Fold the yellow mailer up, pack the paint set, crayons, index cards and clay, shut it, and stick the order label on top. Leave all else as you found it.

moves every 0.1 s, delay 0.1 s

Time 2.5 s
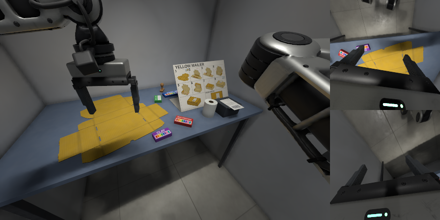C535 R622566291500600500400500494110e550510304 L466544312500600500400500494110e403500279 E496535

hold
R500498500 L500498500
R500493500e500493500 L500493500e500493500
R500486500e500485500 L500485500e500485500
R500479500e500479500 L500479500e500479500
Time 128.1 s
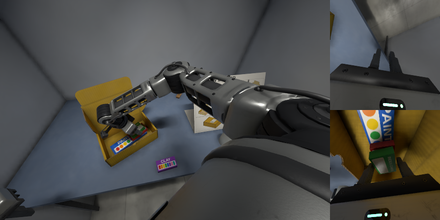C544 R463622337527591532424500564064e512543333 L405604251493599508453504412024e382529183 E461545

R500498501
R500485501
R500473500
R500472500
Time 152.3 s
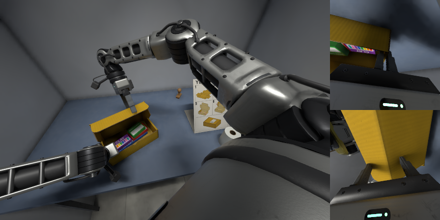C544 R465584335529587459449550570079e514518334 L435620302470586542419500442008e397544243 E461545

R499508503509500507500
R498508503509500507492
R498508503509500506500
R498508504508500506500e509492501
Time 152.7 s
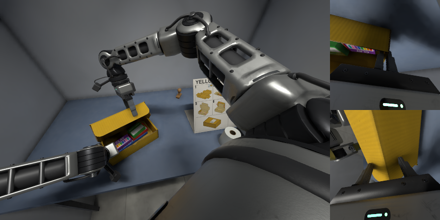C544 R465587335520594472445534576071e521515336 L435620302470586542419500442008e397544243 E461545

R497508504508500506500
R497508504509500507485
R497508505510500507500
R496508505510500507497
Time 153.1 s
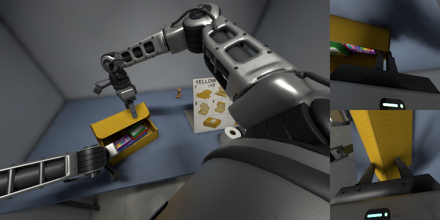C544 R464590336511598485442519580057e525512337 L435620302470586542419500442008e397544243 E461545

R496509507509500507500
R495509507510500508481
R495507508512500508500
R496507507513500509497e510498501
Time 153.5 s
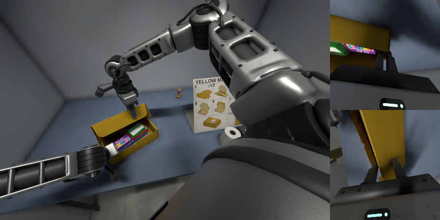C544 R462592338500600499441501581036e528510337 L435620302470586542419500442008e397544243 E461545

R495507508513500509500e510502502
R495506507512500509483
R495504507510500508500
R496504505509500507500e507507503
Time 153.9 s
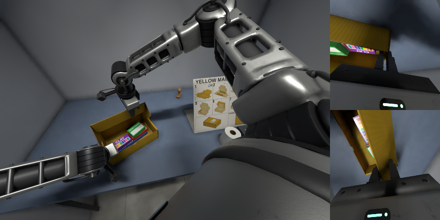C544 R461593341487597518443478579019e532508337 L435620302470586542419500442008e397544242 E461545

R496503506509500507500e507511504
R498504504504500503519
R500505501495500496500
R502505499489500491500
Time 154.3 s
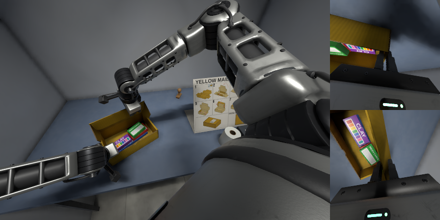C544 R460594342478593529445464576027e535511338 L435620302470585542419500442008e397544243 E461545

R502504498486500489500
R503503497486500489524
R504502496486500489500
R503500495486500490500
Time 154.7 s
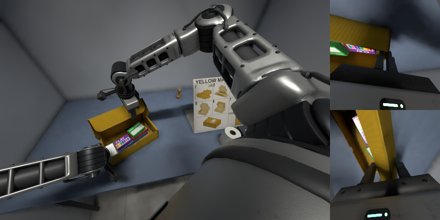C544 R461595341492599512442485580062e532513338 L435620302470585542419500442008e397544242 E461545

R504501493485500489497
R504502494488499491500
hold
R501503498497500498500
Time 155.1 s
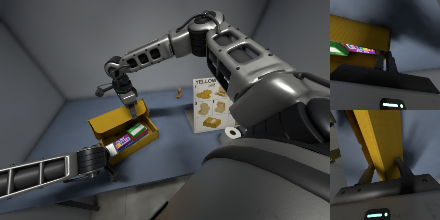C544 R462594339504600495442506581061e528515338 L435620302470585542418500442008e397544242 E461545

hold
R500502500
hold
hold
R504507496501501501503
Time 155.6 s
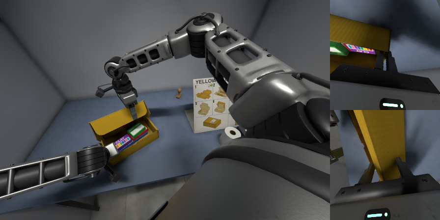C544 R462594339505600493442509581061e527516338 L435620302470585542418500442008e397544243 E461545

R508513492504502502505
R508516491506501503500
R506516493506500504500 L500511499498499498513
R504513496504500503500
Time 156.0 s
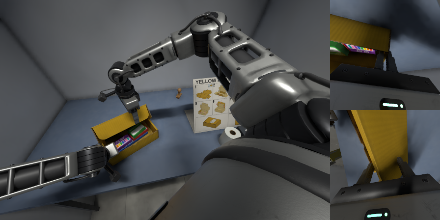C544 R464597336501600499443502582067e530515339 L435620302470585542418500442008e397544243 E461545

R503510498502500502500 L501506498
R502507498501501501500 L506482491
R502507498501501501505e498497499 L509466481500500500508
R503510498502500501500e497498499 L492471473
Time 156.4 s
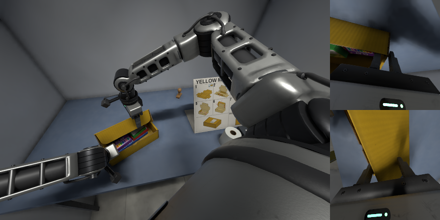C544 R466601334497600504443495582067e533515338 L437619300471587541419500442021e397543242 E461545

R503513497504500502508e501504501 L471483469500500500510
R504518496507500504500e505511503 L457490471
R504522494509500506500e504514503 L452491477
R505521494507500505500e502514502 L450491480
